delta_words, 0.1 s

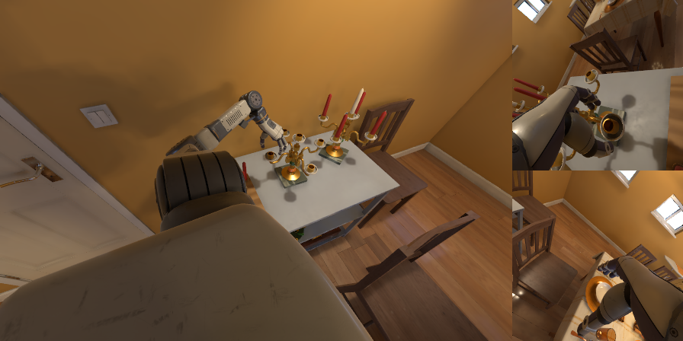R 546 285 -235, 1 100 2, 90 -1 43, 96, tips 15 -12 123, 21 106 124, 4 106 125, -13 107 122, -28 104 102. L 70 564 601, 2 100 3, -91 0 42, 70, tips 14 -4 124, 24 -89 125, 6 -90 125, -10 -41 66, -21 -39 59. Base. Head 66 50. Camera 1601, 0 77 64, 100 0 0

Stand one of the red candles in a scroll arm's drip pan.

R right 0 L left 4 down 5 near 10 tipaway 3 ccw 3 tipleft 1 close 15t501488500i500512500m500512500r500500500l500500500 B500500500 E500500
